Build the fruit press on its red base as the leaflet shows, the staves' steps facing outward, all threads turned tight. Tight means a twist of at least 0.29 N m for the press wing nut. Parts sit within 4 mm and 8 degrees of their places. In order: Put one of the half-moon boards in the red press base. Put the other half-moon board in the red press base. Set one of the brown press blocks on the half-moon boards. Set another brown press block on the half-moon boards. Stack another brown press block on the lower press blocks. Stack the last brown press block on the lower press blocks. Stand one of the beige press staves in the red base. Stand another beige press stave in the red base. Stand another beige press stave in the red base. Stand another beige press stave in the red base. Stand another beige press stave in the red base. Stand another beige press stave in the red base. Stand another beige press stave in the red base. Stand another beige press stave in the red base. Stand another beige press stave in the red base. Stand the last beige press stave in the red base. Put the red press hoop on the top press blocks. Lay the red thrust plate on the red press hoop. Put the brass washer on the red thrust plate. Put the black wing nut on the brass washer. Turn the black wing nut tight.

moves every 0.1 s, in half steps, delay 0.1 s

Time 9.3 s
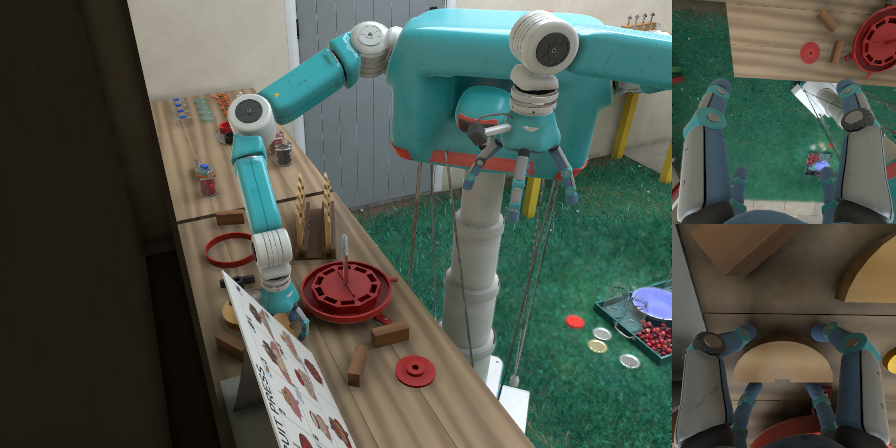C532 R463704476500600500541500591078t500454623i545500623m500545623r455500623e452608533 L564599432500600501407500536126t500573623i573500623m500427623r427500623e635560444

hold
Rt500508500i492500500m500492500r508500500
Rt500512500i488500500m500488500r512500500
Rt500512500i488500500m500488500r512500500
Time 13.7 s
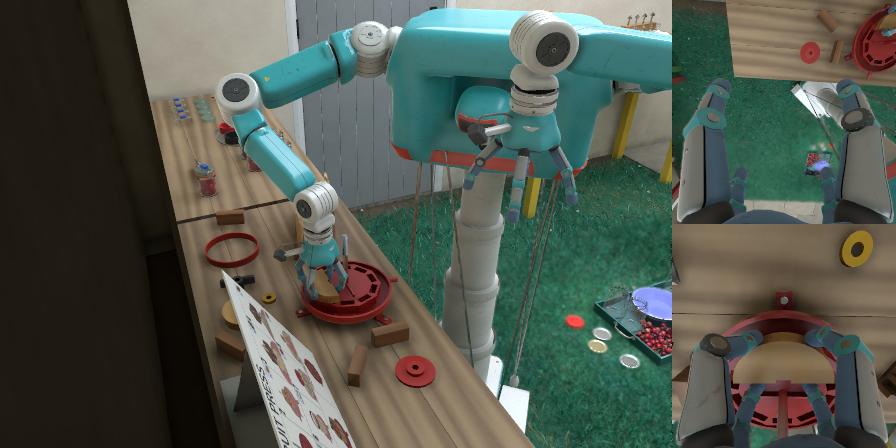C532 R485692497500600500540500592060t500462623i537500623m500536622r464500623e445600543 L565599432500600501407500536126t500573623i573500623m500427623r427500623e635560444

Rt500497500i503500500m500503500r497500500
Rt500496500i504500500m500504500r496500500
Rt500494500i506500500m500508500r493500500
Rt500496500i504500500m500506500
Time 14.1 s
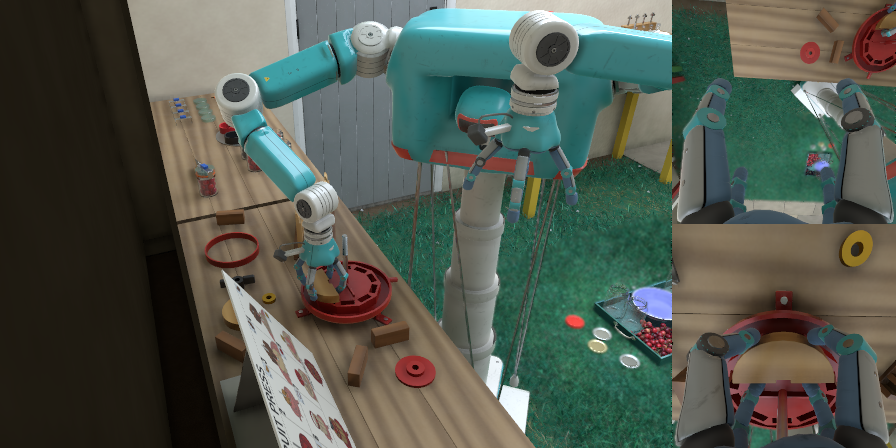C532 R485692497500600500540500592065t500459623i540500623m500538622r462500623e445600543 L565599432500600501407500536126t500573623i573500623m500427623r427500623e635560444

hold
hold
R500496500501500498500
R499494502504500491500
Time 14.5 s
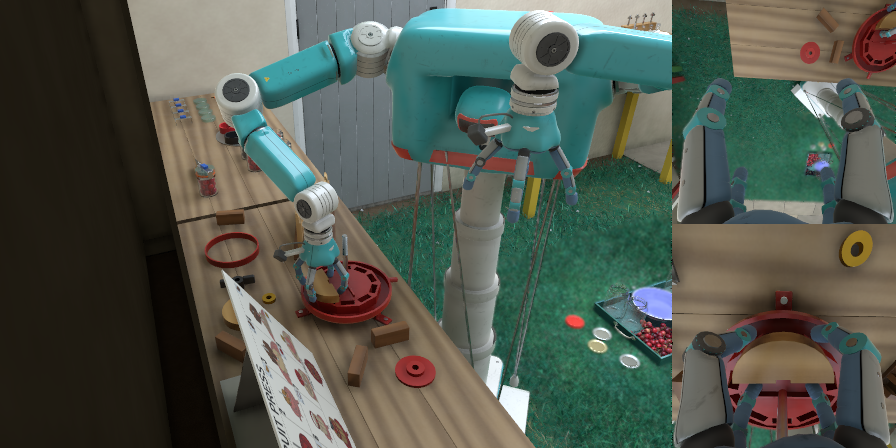C532 R485692497500600500540500592076t500455623i544500623m500544622r456500623e445600543 L565599432500600501407500536126t500573623i573500623m500427623r427500623e635560444

R499492502507502481500
R501488503510502469500
R507486503515502460500
R515488505516502459500
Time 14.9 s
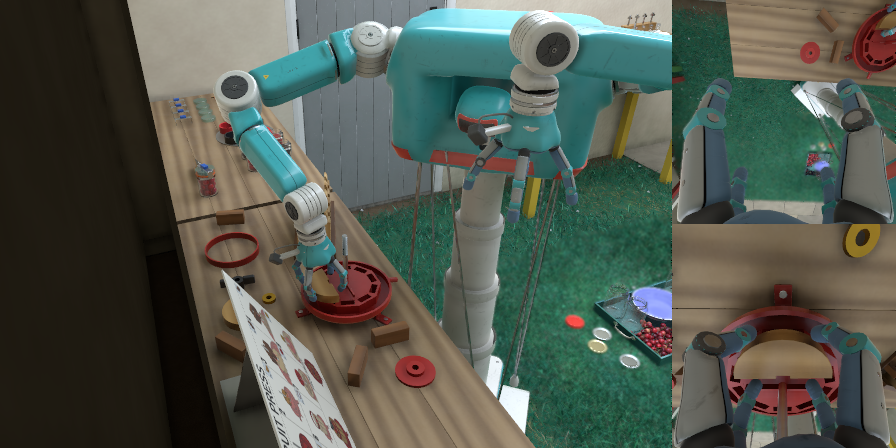C532 R485691498513599506540489591076t500455623i544500623m500544622r455500623e444599545 L565599432500600501407500536126t500573623i573500623m500427623r427500623e635560444

R521488508515500460500
R522490510511500468500m500500501
R520492510509500478500
R520496510504500487500
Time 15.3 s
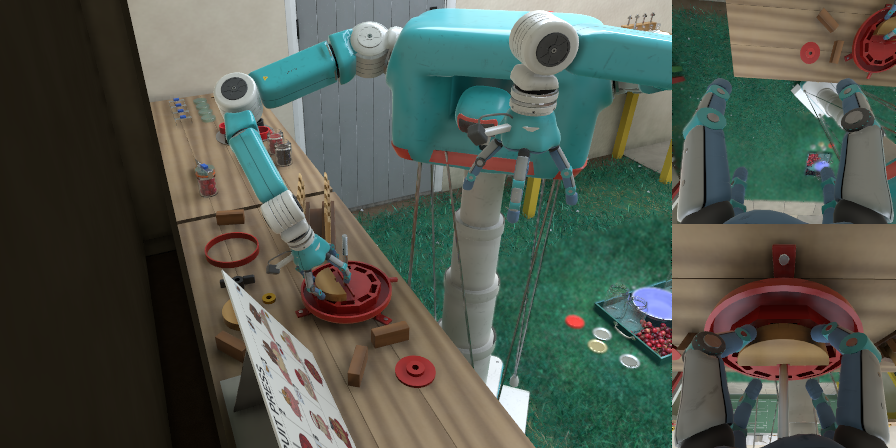C532 R489689499540590515535469588076t500455623i544500623m500545623r455500623e444601547 L565599432500600501407500536126t500573623i573500623m500427623r427500623e635560444

R516496508503500493500
R511496505
R504498502
hold
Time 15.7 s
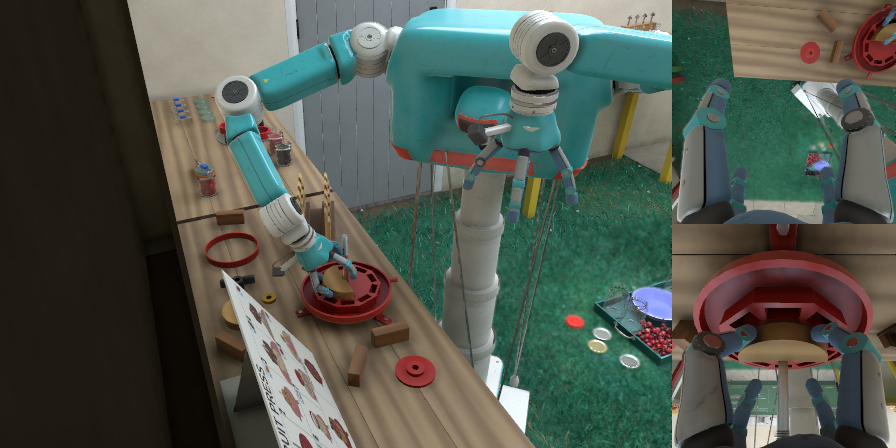C532 R493688500547587518533464587076t500455623i544500623m500545623r455500623e444603547 L565599432500600501407500536126t500573623i573500623m500427623r427500623e635560444

hold
R485482495i501500501m500501500r499500501
R468464489
R458446486t500499500i501500500r499500500
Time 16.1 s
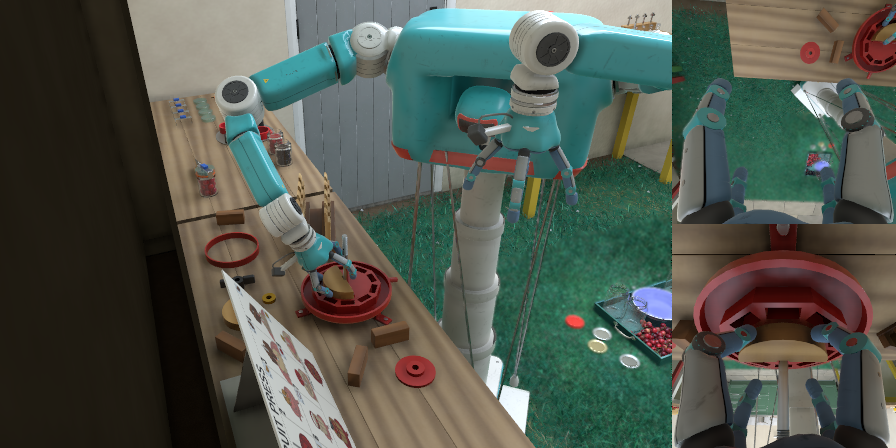C532 R491687500547587518533464587076t500455623i545500623m500545623r455500623e444602547 L565599432500600501407500536126t500573623i573500623m500427623r427500623e635560444

R455440487501506503500
R451462487507522512500
R443492490515540520500
R428514492519558529500
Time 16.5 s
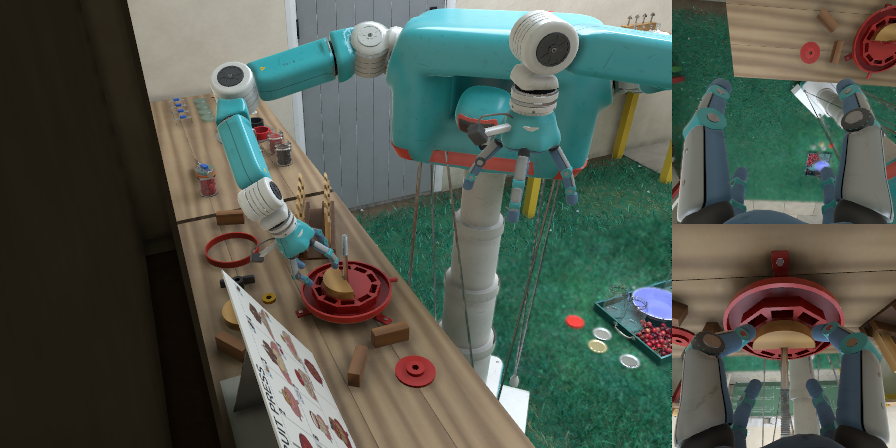C532 R483677497546587516537465586077t500454623i545500623m500545623r454500623e442595549 L565599432500600501407500536126t500573623i573500623m500427623r427500623e635560444

R419522492519570534500
R418526491517576535500
R418526491514578536500
R415526492510578534500
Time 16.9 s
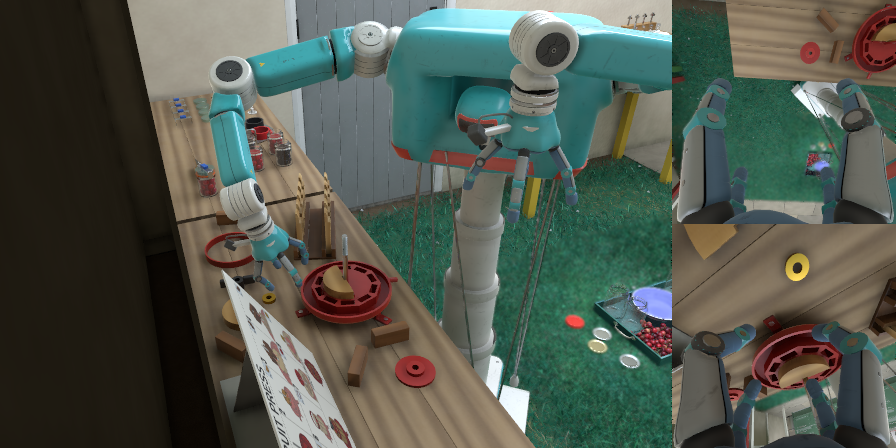C532 R467681495532594511577467554078t500454623i545500623m500545623r454500623e441593550 L565599432500600501407500536126t500573623i573500623m500427623r427500623e635560444

R416526490507580532500
R418526491502580528500e502498492
R424524492499576526500e503502490
R439516493497562521500
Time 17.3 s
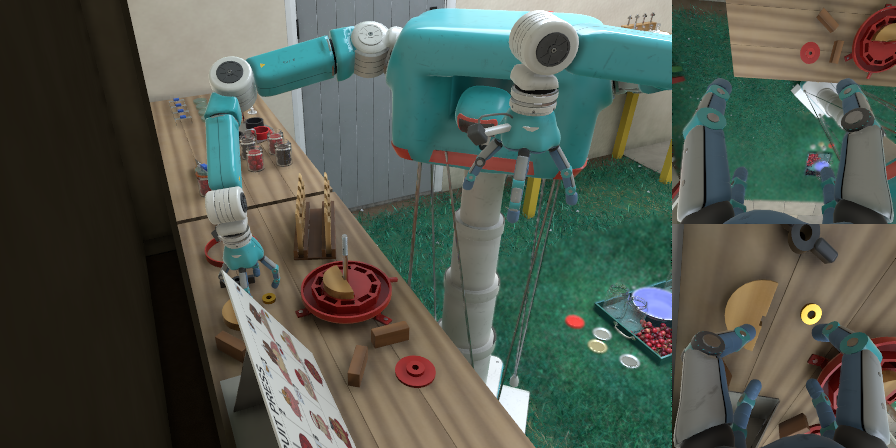C532 R445688493511599504599489491078t500454623i546500623m500545623r454500623e441593549 L565599432500600501407500536126t500573623i573500623m500427623r427500623e635560444

R460512496498542514500
R479506499498522508500
hold
hold
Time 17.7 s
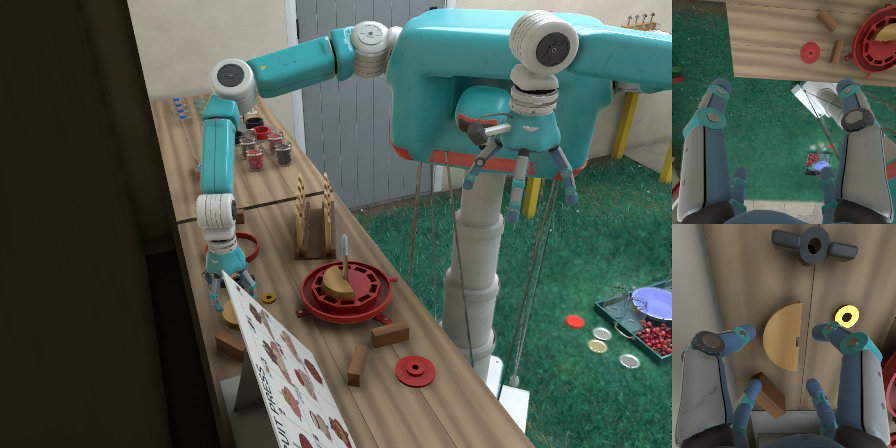C532 R435691491500600500591500459078t500454623i546500623m500545623r454500623e442594548 L565599432500600501407500536126t500573623i573500623m500427623r427500623e635560444

R501496503
hold
hold
R504516502
R504534502
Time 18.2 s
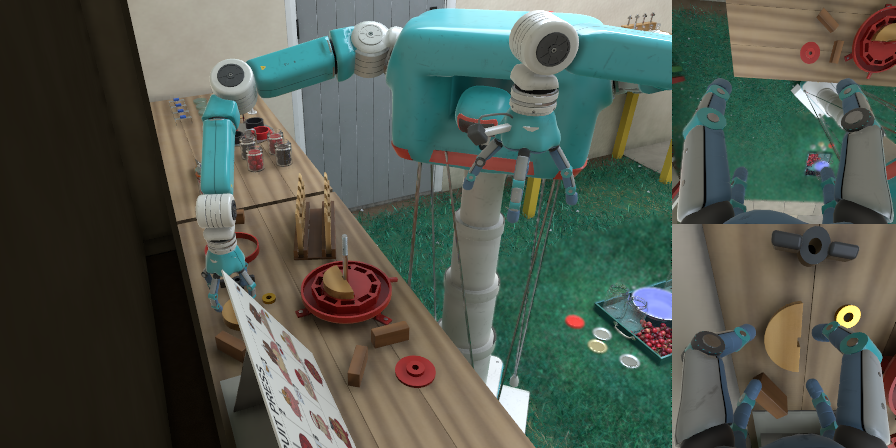C532 R435691491500600500591500458078t500454623i546500623m500545623r454500623e442594548 L565599432500600501407500536126t500573623i573500623m500427623r427500623e635560444

R502546501
R502546501
R502538501
R501526503
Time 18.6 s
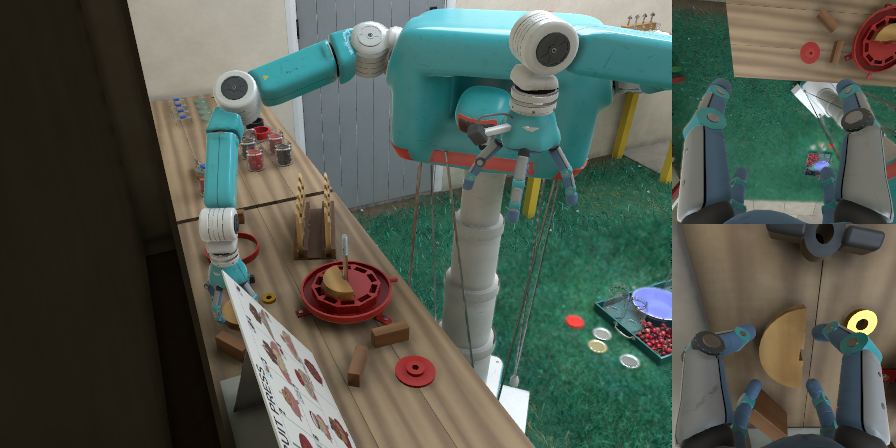C532 R435701491500600500591500458078t500454623i546500623m500545623r454500623e444600546 L565599432500600501407500536126t500573623i573500623m500427623r427500623e635560444

hold
R501502503
hold
hold
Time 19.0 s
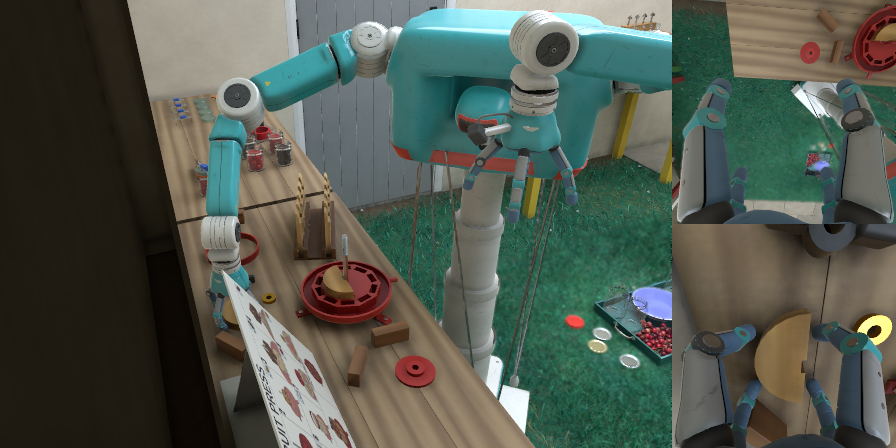C532 R435704491500600500591500458078t500454623i546500623m500545623r454500623e445603545 L565599432500600501407500536126t500573623i573500623m500427623r427500623e635560444

Rt500504500i496500500m500496499r504500500
Rt500512500i488500500m500488499r512500500
Rt500512500i488500500m500488500r512500500
Rt500512500i488500500m500488500r512500500
R500496500t500501500i497500500m500498500r503500500
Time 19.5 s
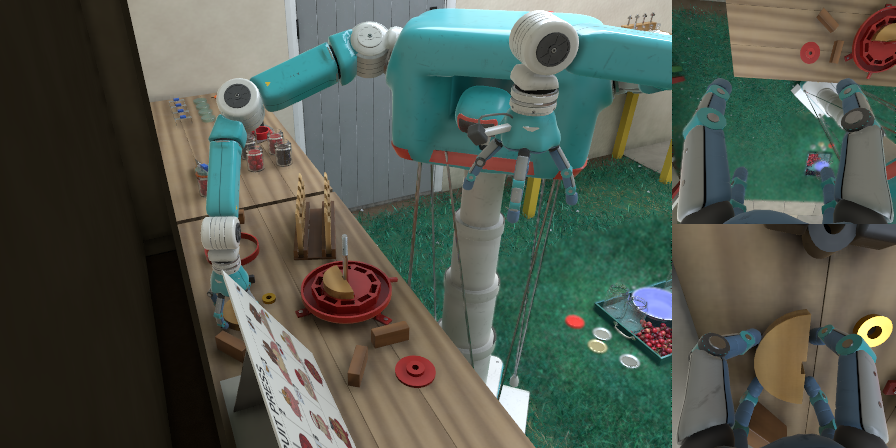C532 R435705492500600500591500458062t500462623i538500623m500538623r461500623e445603545 L565599432500600501407500536126t500573623i573500623m500427623r427500623e635560444

Rt500506498i490500497m500490497r511500497
Rt500512496i482500494m500482494r519500494
Rt500514496i481500494m500481494r521500494
R501492503
R501470503m500483495
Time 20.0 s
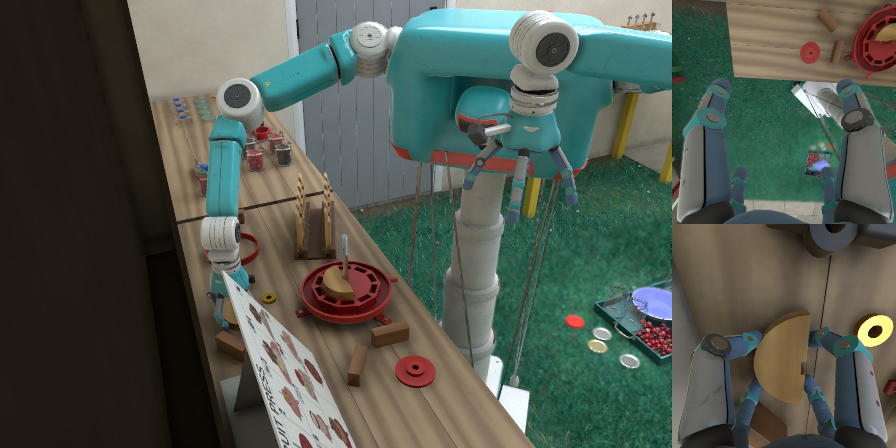C532 R435705491500600500591500458059t500463623i536500623m500535622r462500623e445603545 L565599432500600501407500536126t500573623i573500623m500427623r427500623e635560444

R499442502
R500408500
R501384503
R501376503
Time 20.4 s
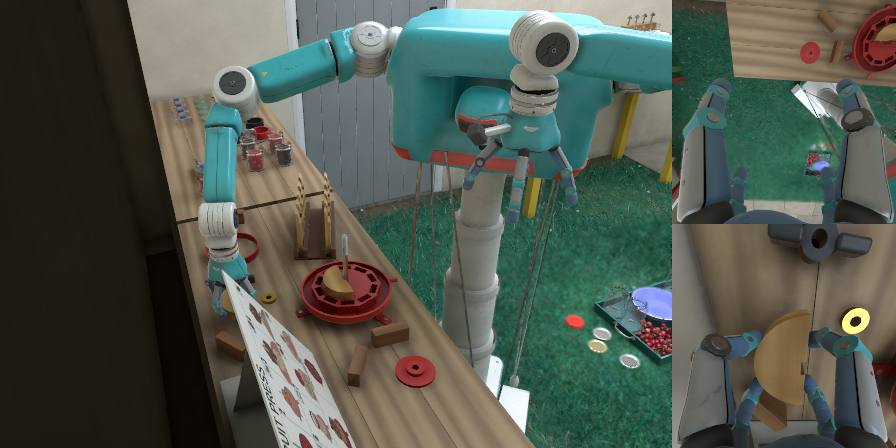C532 R435693491500600500591500458059t500463623i536500622m500535622r462500623e442595548 L564599432500600501407500536126t500573623i573500623m500427623r427500623e635560444

R501374503500498500500
R504374502501494498500
R511376505501486498500
R535394510500458500500i483499496m499483496r520499495
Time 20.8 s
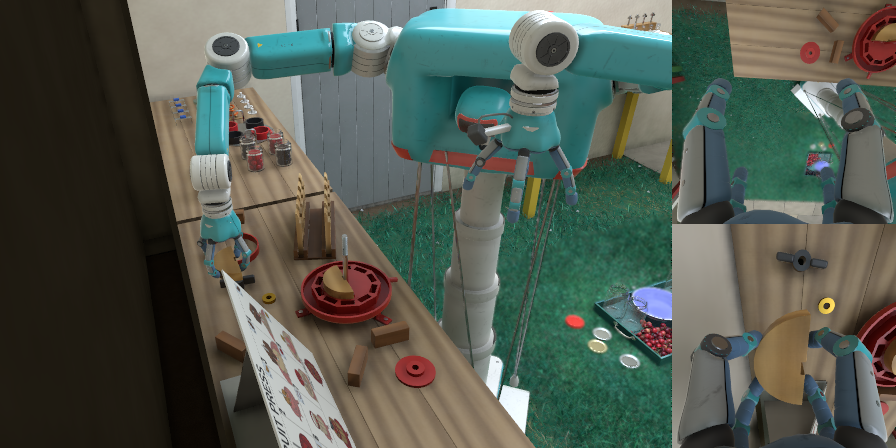C532 R436667491500600500592500460059t500463623i536500622m500535622r462500623e439580555 L565599432500600501407500536126t500573623i573500623m500427623r427500623e635560444

R561414516500430500500
R577446519500410500500i483499495m499483495r520499494e502468514
R585474521500400500500i483499495m499483495r520499494
R587490522500396500500i483499495m499483495r520499494
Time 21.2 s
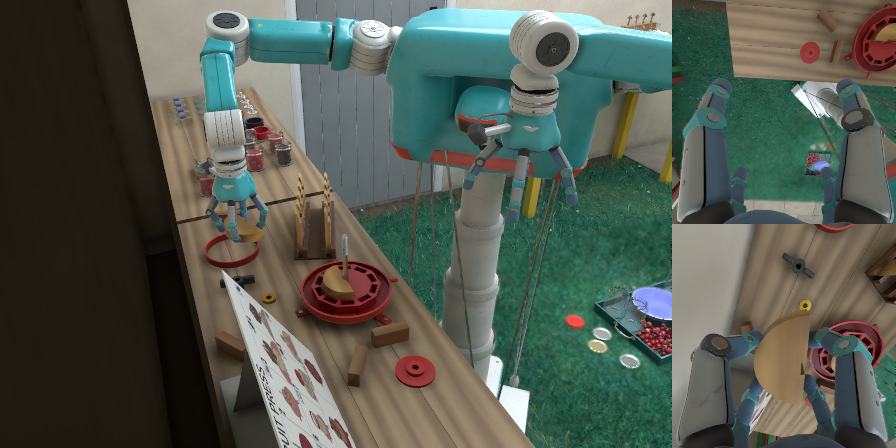C532 R447649494500600500600500506059t500463623i535500623m500535623r462500623e439570561 L565599433500600501407500536126t500573623i573500623m500427623r427500623e635560444

R587496522500396500500i483498495m499483495r520499494
R589498523500396500500i483498495m498483495r520498494
R590496521500396500500i483498495m498483495r520498494e502500477
R588496520500396500500i483498495m498483495r520498494e502500472
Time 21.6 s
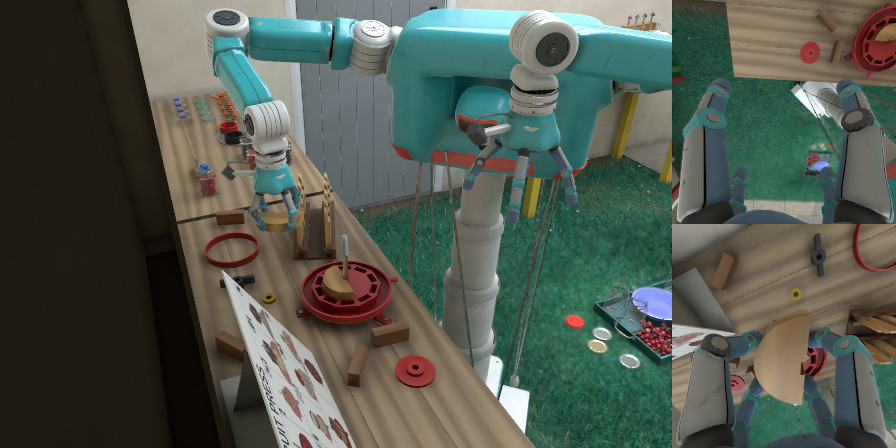C532 R466648498499600500566500575059t500463623i535500623m500535622r462500623e439570560 L565599432500600501407500536126t500573623i573500623m500427623r427500623e635560444

R588498520500398500500i484498495m498483495r520498494e507506463
R587498522501396498500i484498495m498483495r520498494e510510456
R587498522503396499500i484498495m498483495r520498494e508512451
R587500522500398500500i484498495m498483495r520498494e515516441
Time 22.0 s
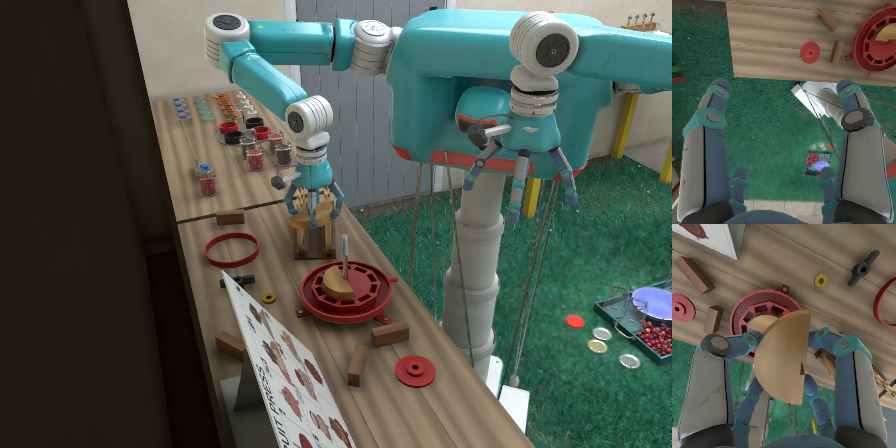C532 R486648502499600500494500600059t500463623i535500623m500535622r462500623e440571553 L565600432500600501407500536126t500573623i573500623m500427623r427500623e635560444

R589508523500396500500i484498495m498483495r520498494e520518432
R583530520500400500500i484498495m498483495r520498494e525532425
R575556519501410498500i484497495m498483495r520497494
R553586514501438498500i484497495m498483495r520497494
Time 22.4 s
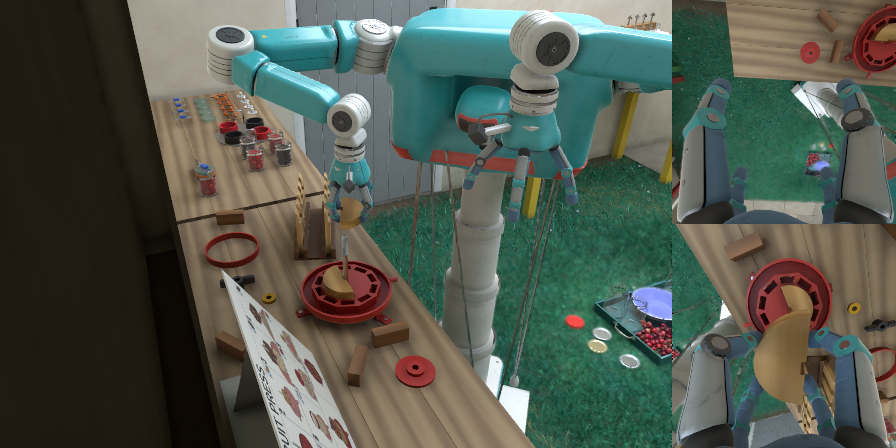C532 R502649505499600500432499574059t500463623i535500622m500535622r462500623e444575538 L565599432500600501407500536126t500573623i573500623m500427623r427500623e635559444

R528606507500468500500i484497495m497483495r520497494
R512616503500488500500i484497496m497483495r520497494
R504612502i484497496m497484495r520497494e517574493
R502588501i484497496m497484495r520497494
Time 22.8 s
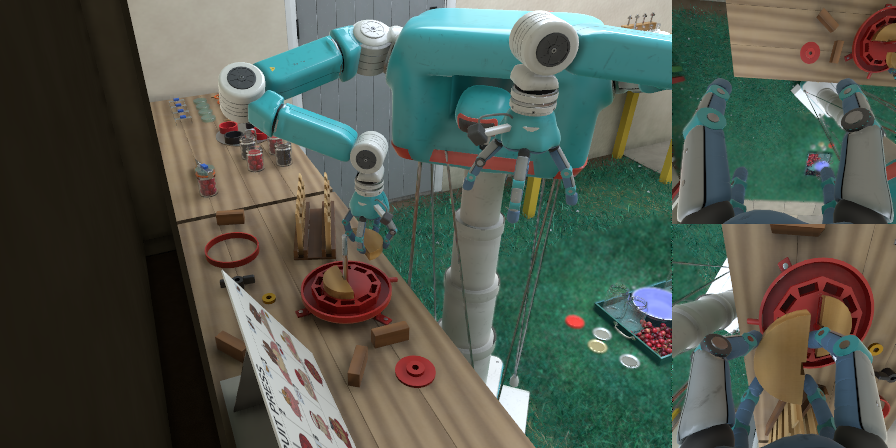C532 R512673508499600501409499541059t500463623i535500622m500535622r462500623e450593529 L565599432500600501407500536126t500573623i573500623m500427623r427500623e635559444

R502560501i484497496m497484495r520497494
R499528502i484497496m497484495r520497494
R498508504t500514496i484497496m497484495r520497494
Ri484497496m497484496r520497494
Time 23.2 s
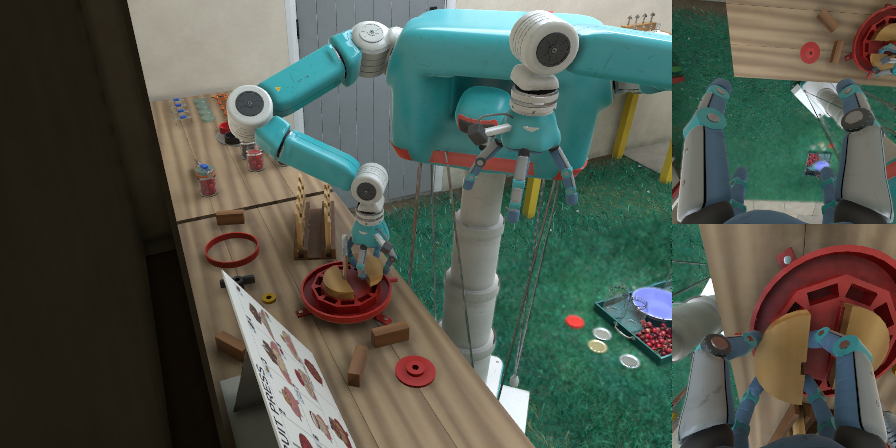C532 R512688508499600501409499541059t500463623i536500622m500535622r462500623e452602529 L565599432500600501407500536126t500573623i573500623m500427623r427500623e635560444

Ri484497496m497484496r520497494
R502498501i484497496m497484496r520497494
R503506499498500499500i484497496m497484495r520497494
R502514496i484497496m497484495r521497494
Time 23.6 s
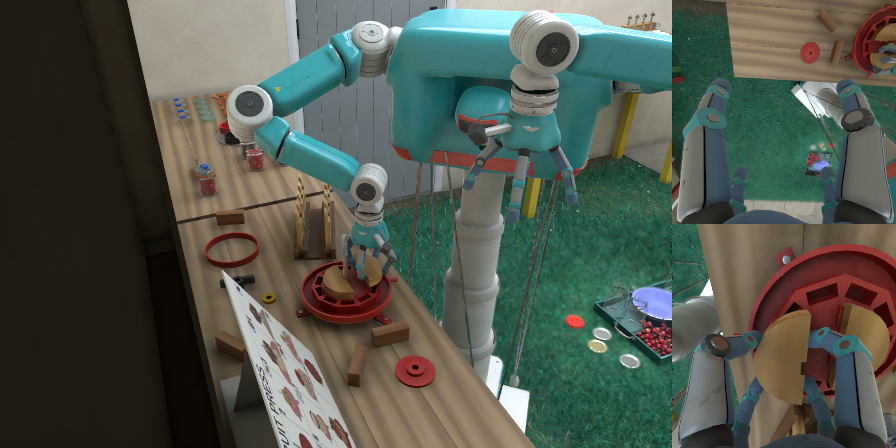C532 R512688508499600501409499541059t500463623i536500622m500535622r463500623e452602529 L565599432500600501407500536126t500573623i573500623m500427623r427500623e635560444

R501516498499500497500i484497496m497484495r521497494
R501514498i484497496m497484496r521497494
R500506500i484497496m497484496r521497494
Ri484497496m497484496r521497494
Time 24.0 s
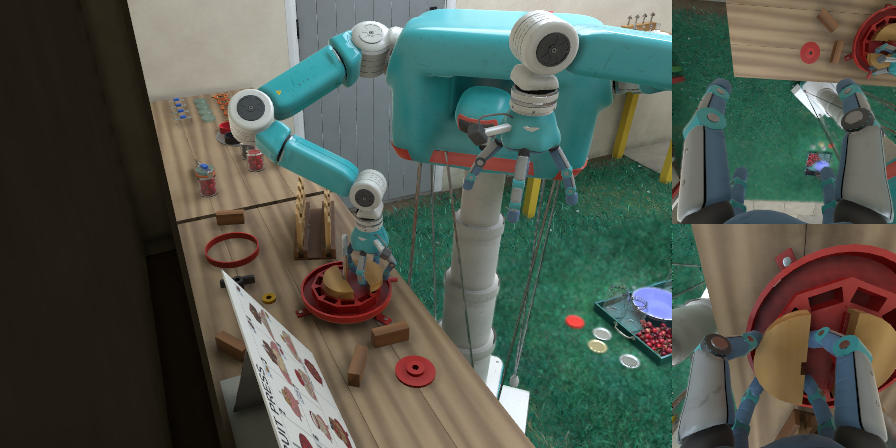C532 R512692507500600500409500541059t500463623i536500622m500535622r463500623e453605530 L565599432500600501407500536126t500573623i573500623m500427623r427500623e635560444

Ri484497496m497484496r521497494
Ri484496496m497484496r521497494
Rt500511497i488497497m498488497r516497496
Rt500504499i496499499m499496499r506499499
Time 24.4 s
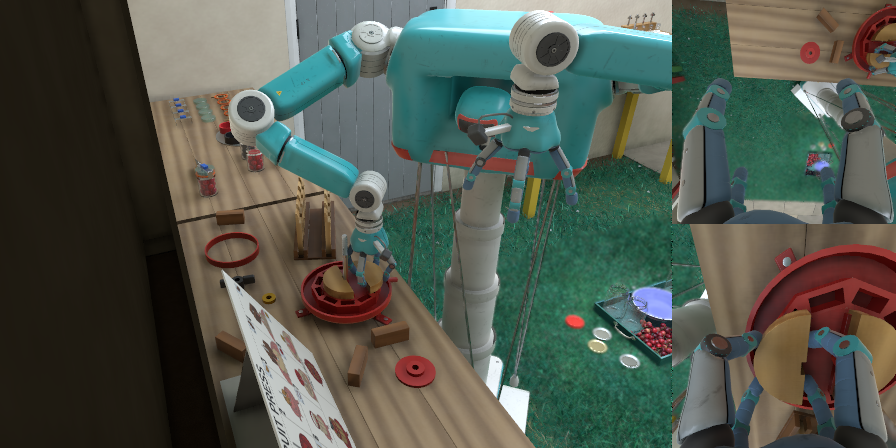C532 R512692507500600500409500541059t500463623i536500622m500535622r463500623e453605530 L565599432500600501407500536126t500573623i573500623m500427623r427500623e635560444

Rt500499500i501500500m500501500r499500500
Rt500498500i502500500m500502500r498500500
Rt500497500i503500500m500503500r497500500
Rt500496500i504500500m500504500r496500500
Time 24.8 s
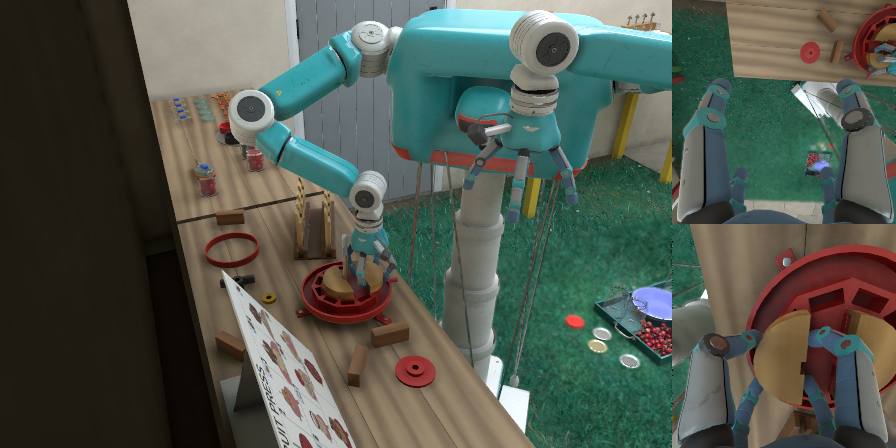C532 R512692507500600500409500541062t500461623i537500623m500537622r460500623e453605530 L565599432500600501407500536126t500573623i573500623m500427623r427500623e635560444

Rt500494500i507500500m500508500r494500500
Rt500496500m500506500r496500500
Rr498500500
hold
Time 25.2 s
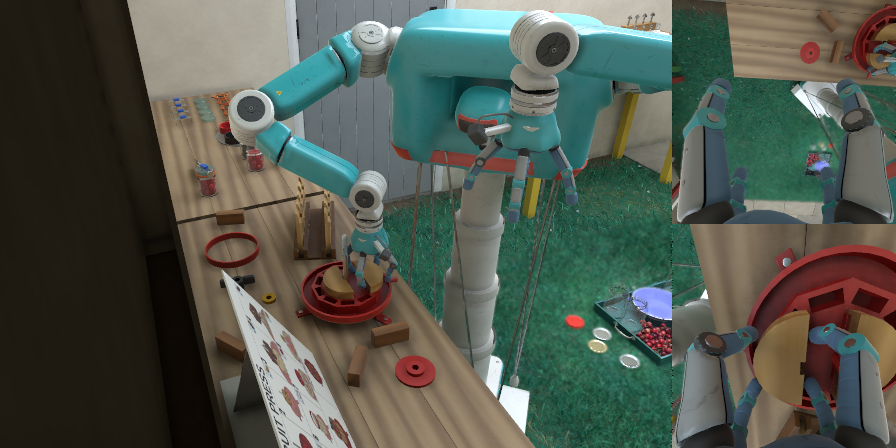C532 R512692507500600500409500541074t500456623i543500623m500543623r456500623e453605530 L565599432500600501407500536126t500573623i573500623m500427623r427500623e635560444

R499498502499500502500
R499496502496500509500
R501492503493500519500
R499488502490500531500
